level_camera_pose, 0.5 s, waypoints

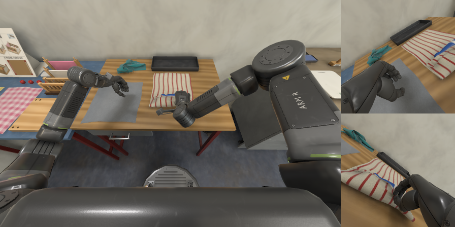R 45 517 416, 2 90 44, 3 -44 90, 0, tips 16 41 122, 23 54 124, 6 54 123, -10 43 56, -22 42 51. L -259 477 450, 25 97 -4, -17 0 -99, 26, tips 15 -26 125, 21 -67 125, 4 -67 125, -13 -68 122, -27 -70 109. Base. Head 0 54. Camera 1359, 0 84 54, 100 0 0
R511629354502590544503456590000t500500500i500500500m500500500r500500500l500500500 L435619363525597496483500401026t500500500i500500500m500500500r500500500l500500500 B500500500 E500500

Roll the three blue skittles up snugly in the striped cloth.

R511628358501592538503462592000t501507497i499495498m500498499r499499501l501500501 Li501500501r500501500
